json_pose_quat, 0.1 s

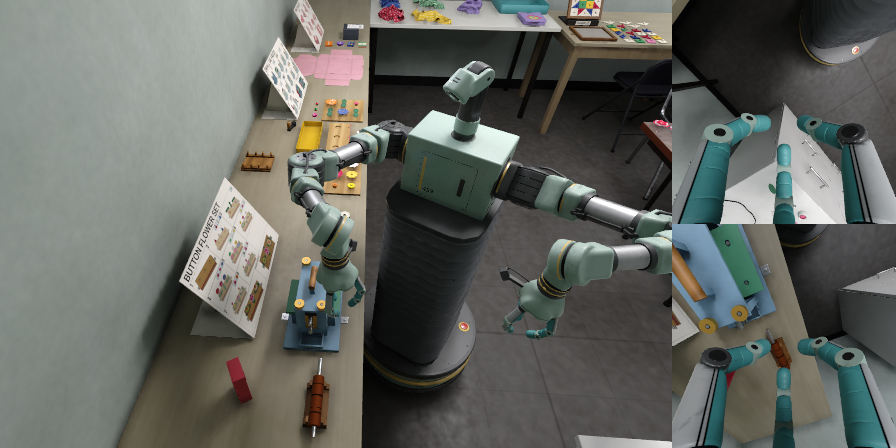R 583 -50 248, 1 9 -100, 35 93 9, 36, tips 0 -26 147, 23 13 147, -22 12 146. L 390 330 235, 4 -9 -100, -93 -37 -1, 36, tips 0 26 147, 22 -13 146, -23 -13 147. Base. Camera 1043 247 1056, -59 -40 -70, -56 83 0
{"right": {"position": [0.583, -0.050, 0.248], "rotation": [0.004, -0.177, -0.983, -0.046], "gripper": 0.036, "thumb": [0.000, -0.026, 0.147], "index": [0.023, 0.013, 0.147], "middle": [-0.022, 0.012, 0.146]}, "left": {"position": [0.390, 0.330, 0.235], "rotation": [0.024, 0.827, -0.560, 0.041], "gripper": 0.036, "thumb": [0.000, 0.026, 0.147], "index": [0.022, -0.013, 0.146], "middle": [-0.023, -0.013, 0.147]}, "base": [0.000, 0.000, 0.000]}

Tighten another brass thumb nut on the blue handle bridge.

{"right": {"position": [0.579, -0.064, 0.235], "rotation": [0.020, -0.017, -0.999, -0.036], "middle": [-0.022, 0.013, 0.146]}, "left": {"gripper": 0.035}}
